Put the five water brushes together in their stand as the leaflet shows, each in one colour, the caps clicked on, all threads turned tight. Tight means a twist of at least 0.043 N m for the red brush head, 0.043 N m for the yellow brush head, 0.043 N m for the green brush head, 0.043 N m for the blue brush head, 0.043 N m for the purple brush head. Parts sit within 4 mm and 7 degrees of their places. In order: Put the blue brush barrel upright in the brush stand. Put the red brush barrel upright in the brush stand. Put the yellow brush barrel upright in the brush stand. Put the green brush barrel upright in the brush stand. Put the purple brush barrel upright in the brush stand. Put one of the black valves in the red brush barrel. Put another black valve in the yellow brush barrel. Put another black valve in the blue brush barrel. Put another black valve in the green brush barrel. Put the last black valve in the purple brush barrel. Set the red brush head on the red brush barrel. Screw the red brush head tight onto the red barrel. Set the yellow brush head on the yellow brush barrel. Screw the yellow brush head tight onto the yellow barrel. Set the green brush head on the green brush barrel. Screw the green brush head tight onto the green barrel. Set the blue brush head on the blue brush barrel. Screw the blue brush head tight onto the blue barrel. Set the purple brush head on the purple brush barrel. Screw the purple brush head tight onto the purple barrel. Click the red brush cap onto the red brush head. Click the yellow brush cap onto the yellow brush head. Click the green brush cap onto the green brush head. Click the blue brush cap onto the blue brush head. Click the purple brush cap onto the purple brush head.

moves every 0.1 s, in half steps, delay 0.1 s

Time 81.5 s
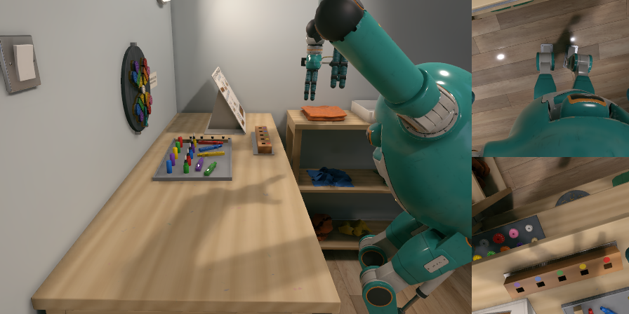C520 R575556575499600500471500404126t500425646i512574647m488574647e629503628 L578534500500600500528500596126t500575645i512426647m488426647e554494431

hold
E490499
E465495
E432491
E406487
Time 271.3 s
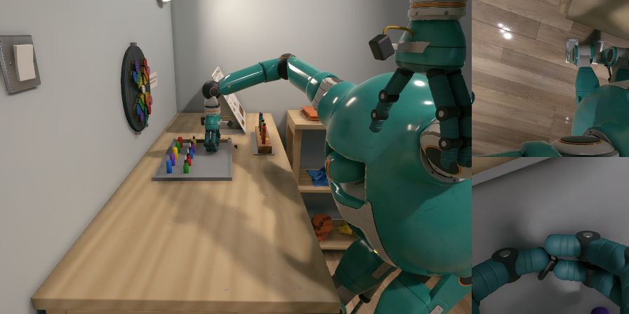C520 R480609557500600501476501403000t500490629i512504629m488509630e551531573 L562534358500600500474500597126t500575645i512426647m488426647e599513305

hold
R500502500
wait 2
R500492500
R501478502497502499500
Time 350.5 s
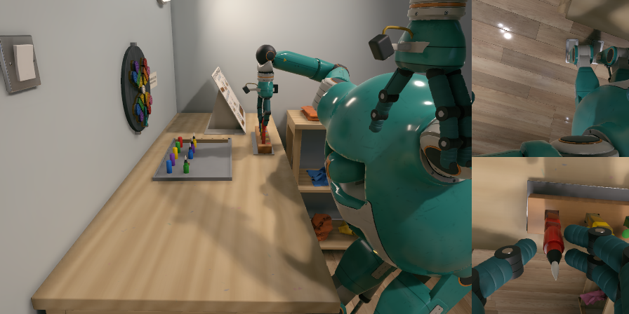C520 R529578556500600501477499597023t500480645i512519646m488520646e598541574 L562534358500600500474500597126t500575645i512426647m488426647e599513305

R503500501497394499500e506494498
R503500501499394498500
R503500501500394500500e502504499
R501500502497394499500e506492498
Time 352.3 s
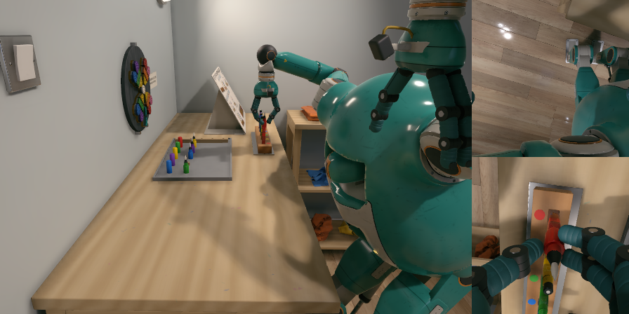C520 R530578557500600500401500484011t500486645i512514646m488515646e598544575 L562534358500600500474500597126t500575645i512426647m488426647e599513305

Rt500503498i500498499m500498499
Rt500510496i500495498m500494498
Rt500515493i500492496m500490496
Rt500511495i500493497m500492497
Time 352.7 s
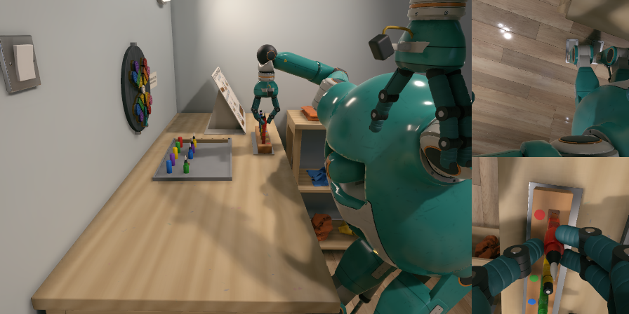C520 R530578557500600500401500484009t500487645i512512646m488514646e598544575 L562534358500600500474500597126t500575645i512426647m488426647e599513305

R500500500500518500500t500510496i500492497m500491497
R500500500500540500500e503482497
R499500498502568499500t500510496
R499500496502592499500i500492497
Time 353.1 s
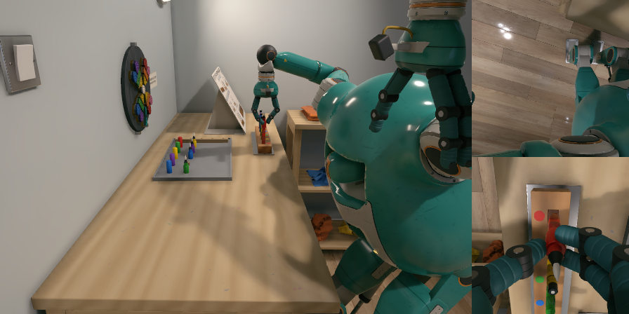C520 R530578557500600500400500498007t500489645i512512646m488514646e598543574 L562534358500600500474500597126t500575645i512426647m488426647e599513305

R499500496501604502500t500512495m500490496e509472495
R499500498501606502500t500513494i500490496m500489496
R499500498502606499500t500514493m500488495
R499500498502608499500
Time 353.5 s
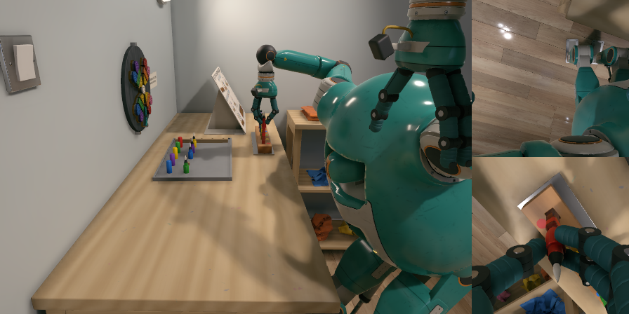C520 R529578556500600501424500565007t500489645i512512646m488514646e600537573 L562534358500600500475500597126t500575645i512426647m488426647e599513305

R497500499501608502500i500489496e500500500
R498500501501606502500
R498500501503606501500e500496500
R498500501502606499500e496500501
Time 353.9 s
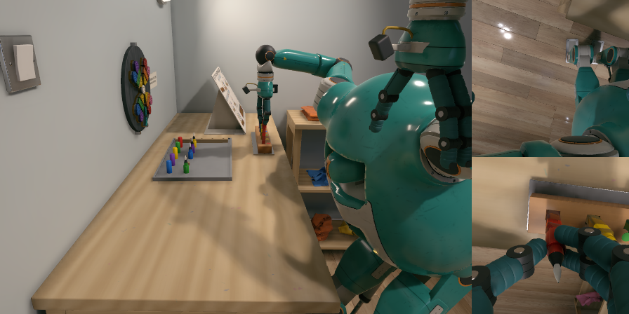C520 R529578556500600500493500600006t500489645i512511646m488513646e600535573 L562534358500600500474500597126t500575645i512426647m488426647e599513305

R498500501502606499500
R498500501503606501500e496504501
R498500501503606501500
R499500503501608502500e499496498
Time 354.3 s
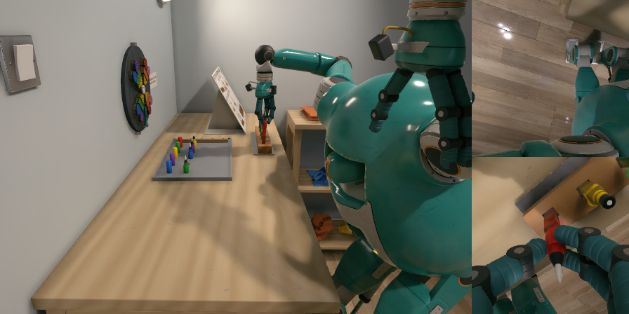C520 R528578556501600501566499575006t500489644i512511646m488514646e599534573 L562534358500600500474500597126t500575645i512426647m488426647e599513305

R499500503500608500500e501506502
R499500503500608500500
R499500503503606501500e500502500
R501500502503606501500e503508501
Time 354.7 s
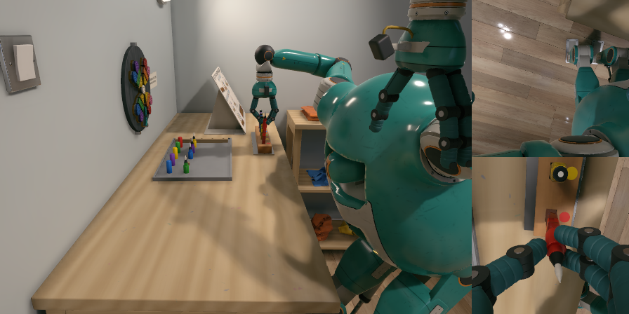C520 R528578556501600499600499505006t500489644i512511646m488514646e599534573 L562534358500600500474500597126t500575645i512426647m488426647e599513305

R501500502502606499500
R503500503502608499500e502496499
R503500501503608501500e500508500
R503500501501606502500
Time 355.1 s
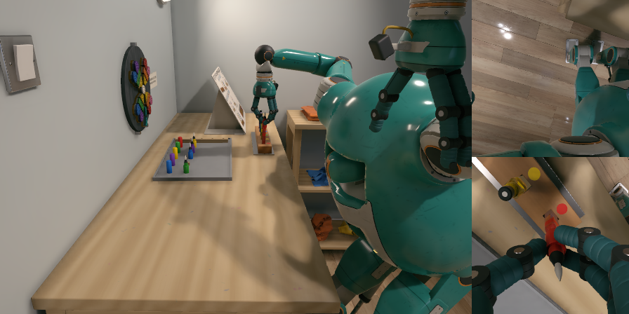C520 R528578557501600500574499433006t500489644i512511646m488514646e599534573 L562534358500600500474500597126t500575645i512426647m488426647e600513305

R503500501501606502500e504504499
R503500501502608499500e503504501
R502500499502608499500
R502500499500608500500e502500499
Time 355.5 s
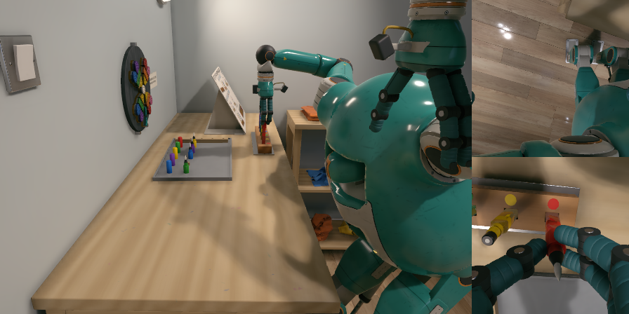C520 R529578557500600500504500400006t500489644i512511646m488514646e600535573 L562534358500600500475500597126t500575645i512426647m488426647e599513305

R502500499501606502500e502506499
R502502499503604501500
R502500499502580499500
R501500497500550500500
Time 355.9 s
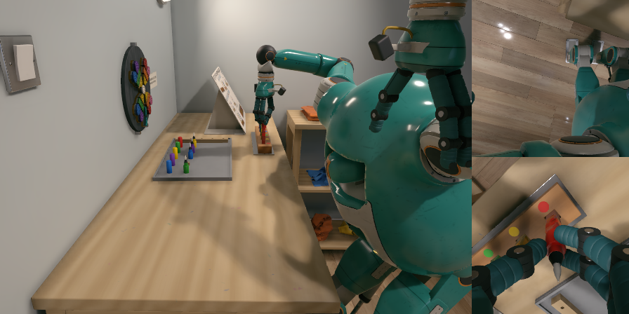C520 R529579557500600500432500427006t500489644i512511646m488513646e601534573 L562534358500600500474500597126t500575645i512426647m488426647e599513305

R500500500500524500500
hold
Rt500513494i500489495m500487495
hold
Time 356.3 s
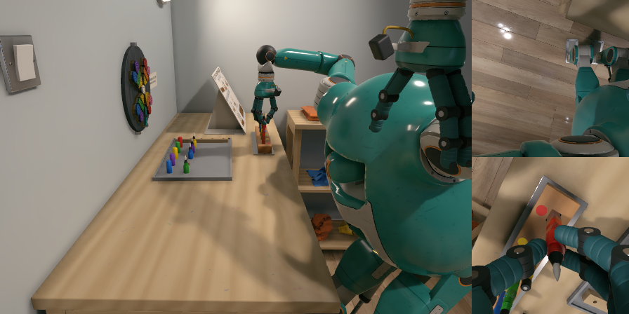C520 R529579557500600500417500445006t500489644i512511646m488513646e601532572 L562534358500600500474500597126t500575645i512426647m488426647e599513305

Rt500510496i500491496m500490496
Rt500504499i500497499m500496499
Rt500499500i500501500m500501500
Rt500499499i500502500m500502500
Rt500498499i500503500m500503500
Rt500497500i500504500m500504500
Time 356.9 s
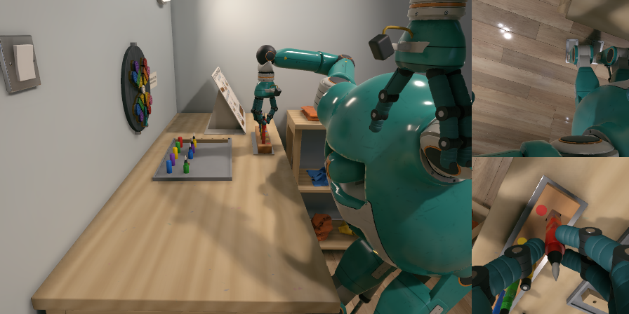C520 R529578557500600500417500444010t500487645i512513646m488515646e601532572 L562534358500600500474500597126t500575645i512426647m488426647e599513305

Rt500493500i500507500m500506500
Rm500504500
Rt500496500i500503500m500501500
hold
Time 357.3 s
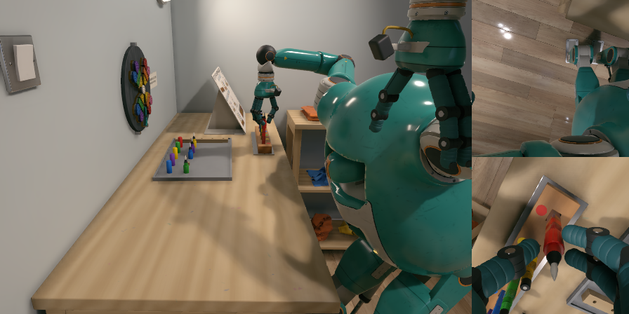C520 R529579557500600500417500444021t500481645i512519646m488520646e601532572 L562534358500600500474500597126t500575645i512426647m488426647e599513305

R500500500500498500500
R500500500500482500500
R500500500500460500500
R498500501500432500500
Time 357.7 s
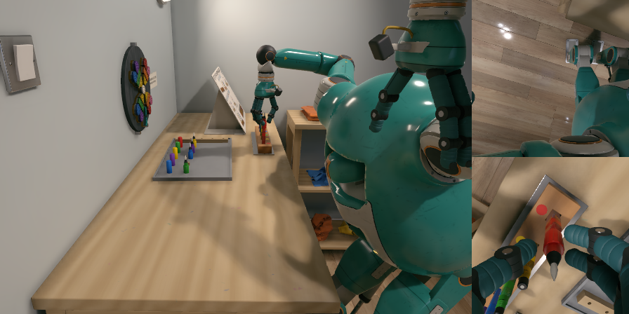C520 R529578557500600500423500437023t500480645i512519646m488520646e601532572 L562534358500600500474500597126t500575645i512426647m488426647e599513305

R498500501500408500500
R498500501498396501500
R498500501499394498500
R498500501499394498500
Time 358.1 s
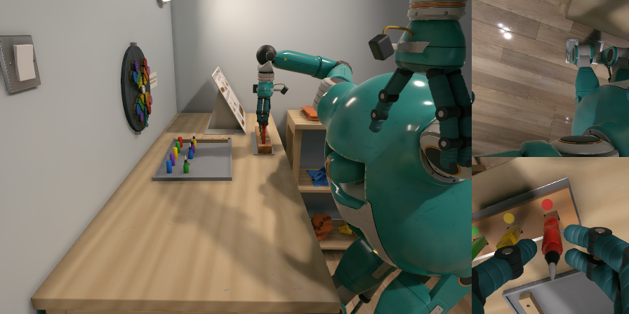C520 R529578557499600500480500402023t500480645i512519646m488520646e600538573 L562534358500600500474500597126t500575645i512426647m488426647e599513305

R497500499499394498500
R497500499500394500500e498500501
R497500499500392500500e502492499
R499500498499392498500
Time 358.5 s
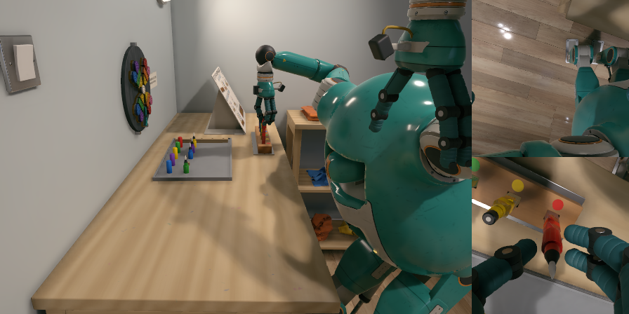C520 R529578557500600501555501417023t500480645i512519646m488520646e598541574 L562534358500600500475500597126t500575645i512426647m488426647e599513305

R497500499497394499500e498498501
R497500499497394499500e502492499
R501498497500394500500
R501498497500394500500e500500500
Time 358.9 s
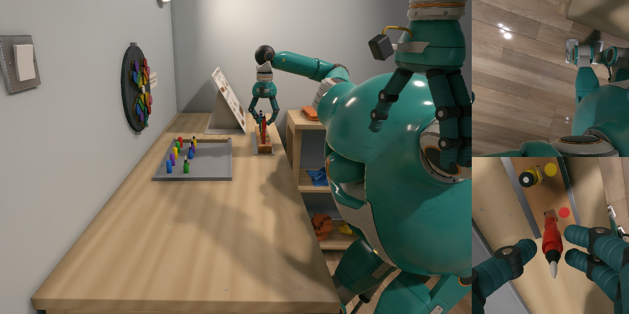C520 R528579556500600500598500481023t500480645i512519646m488520646e598540574 L562534358500600500474500597126t500575645i512426647m488426647e599513305

R499500498500394500500e502494499
R501500497499392498500
R501500497497392499500e500502500
R502500499497392499500e504494499
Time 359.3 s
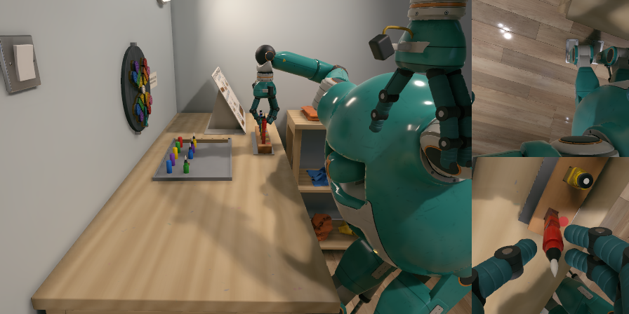C520 R528578556500600500582500557023t500480645i512519646m488520646e597542575 L562534358500600500474500597126t500575645i512426647m488426647e599513305

R502500499500394500500
R502500499500394500500e504498499
R502500499497394499500e506494498
R504500499497392499500e502504499
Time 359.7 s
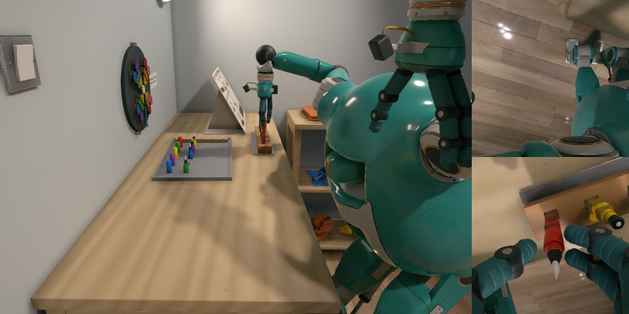C520 R529578556500600501518499598023t500480645i512519646m488520646e598541575 L562534358500600500474500597126t500575645i512426647m488426647e599513305

R502500499498392501500e506498498
R503500501500394500500
R503500501499394498500e501508502
R503500501499392498500e504494499
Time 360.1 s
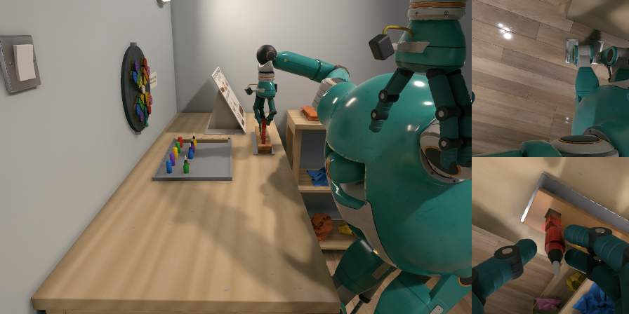C520 R529578556500600500442500582023t500480645i512519646m488520646e598542574 L562534358500600500474500597126t500575645i512426647m488426647e599513305

R501500502499392498500e504498501
R501500502498394501500
R501500504498398501500e498514501
R501500504500420500500e508490497
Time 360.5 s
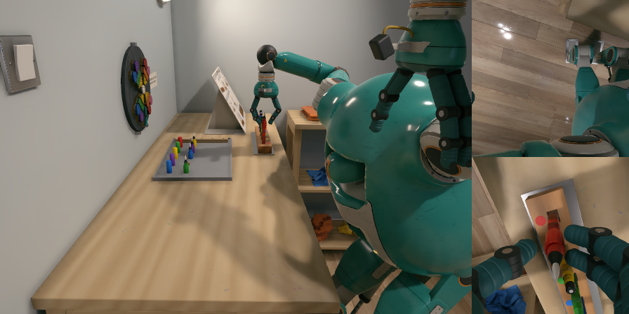C520 R530578556499600500401500516023t500480645i512519646m488520646e598543574 L562534358500600500474500597126t500575645i512426647m488426647e599513305

R501500502500450500500
R499500498500476500500
hold
hold
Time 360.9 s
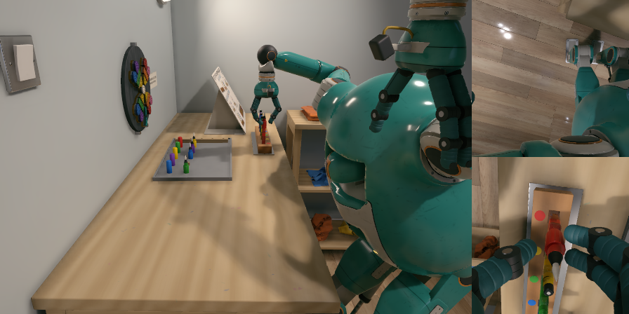C520 R530578556500600500401500483023t500480645i512519646m488520646e599543574 L562534358500600500474500597126t500575645i512426647m488426647e599513305

hold
Rt500504500i500496500m500496500
hold
Rm500496500
Rt500503500i500496500m500496500
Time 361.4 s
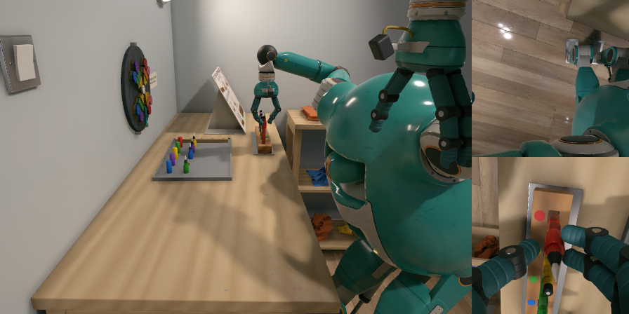C520 R530578556500600500401500484016t500483645i512516646m488517646e599543574 L562534358500600500474500597126t500575645i512426647m488426647e599513305

Rt500503500i500496500m500496500
Rt500503500i500496500m500495500
Rt500501500i500496500m500498500
Rt500498501i500496501m500501500
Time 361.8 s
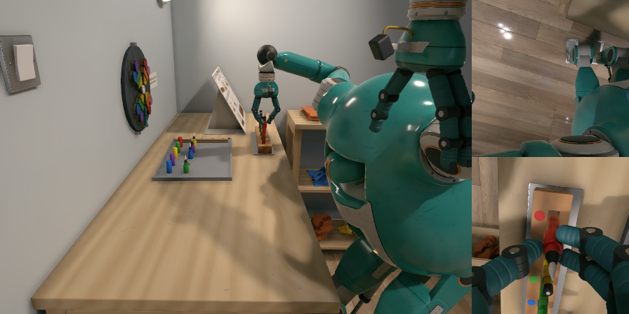C520 R530578556500600500401500484011t500485645i512512646m488513647e599543574 L562534358500600500474500597126t500575645i512426647m488426647e599513305

Rt500500501i500501500m500499499
Rt500506498i500497498m500494498
Rt500512495i500494497m500490497
Rt500512495i500493497
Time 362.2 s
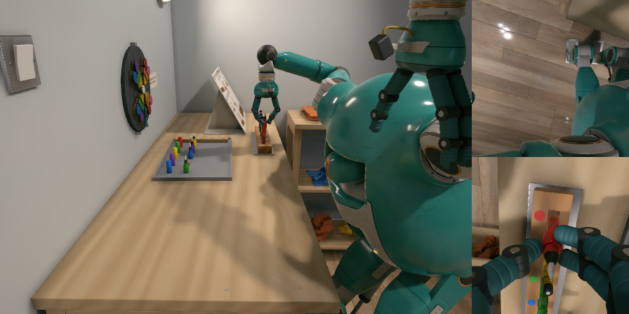C520 R530578556500600500401500484009t500486645i512511646m488512646e599543574 L562534358500600500474500597126t500575645i512426647m488426647e599513305

R500500500500510500500
R500500500500528500500i500493498m500491497e503482497
R500500500500552500500i500493497m500490496
R499500498502580499500
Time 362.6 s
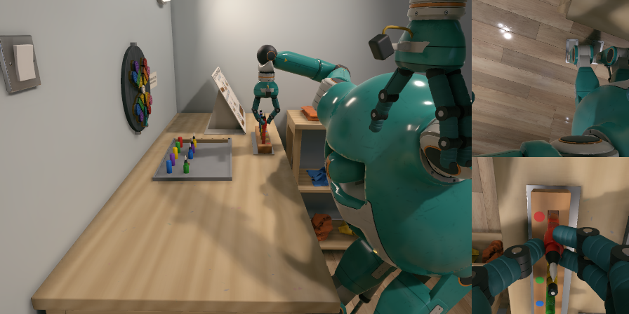C520 R530578556500600500400500498007t500487645i512510646m488512647e599541574 L562534358500600500475500597126t500575645i512426647m488426647e599513305

R499500498502600499500t500511495i500493497m500489496
R499500498502606499500t500512495i500492497e507470495
R499500498501608502500t500514494i500491497m500488495
R499500498503606501500t500515493i500490496m500487495e500496500
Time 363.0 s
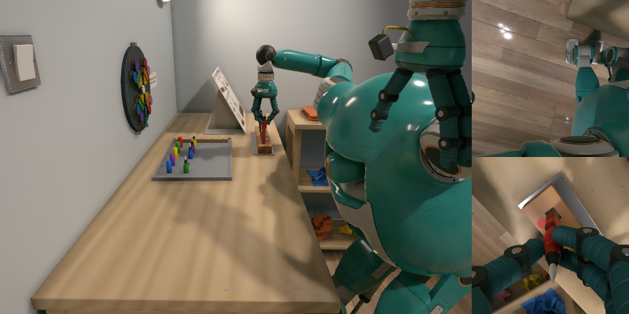C520 R529578556501600501424500565007t500487645i512510646m488512647e600536573 L562534358500600500474500597126t500575645i512426647m488426647e599513305

R499500498503606501500
R497500499503608501500e498498501
R498500501501608502500e498504501
R496500501501606502500
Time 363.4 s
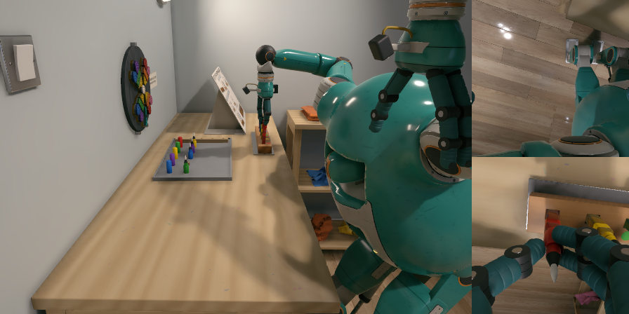C520 R529578556501600501493499600006t500488645i512509646m488512647e600534573 L562534358500600500474500597126t500575645i512426647m488426647e599513305

R496500501502606499500e492500503
R498500501502606499500e492504503
R499500503503608501500
R499500503503608501500e498502501
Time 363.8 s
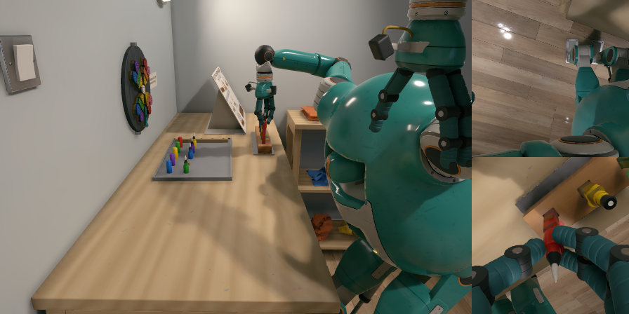C520 R528578556501600501566499575006t500488645i512509646m488512647e599535573 L562534358500600500474500597126t500575645i512426647m488426647e599513305

R499500503500608500500
R499500503500608500500
R501500502503606501500e500504500
R501500502503606501500
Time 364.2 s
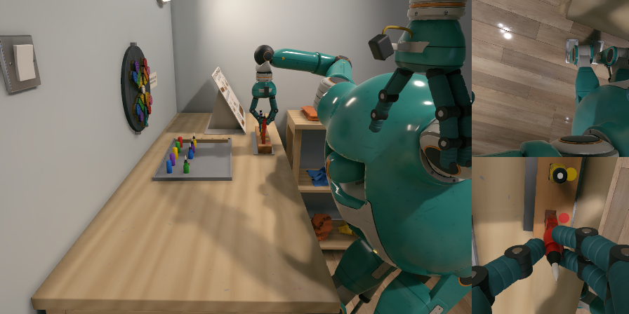C520 R528578557501600500600499505006t500488645i512509646m488512647e599533573 L562534358500600500474500597126t500575645i512426647m488426647e599513305

R501500502503608501500e502502499
R501500502502608499500e499508503
R501500502500606500500i500493497m500485493
R503500501502608499500e506494498
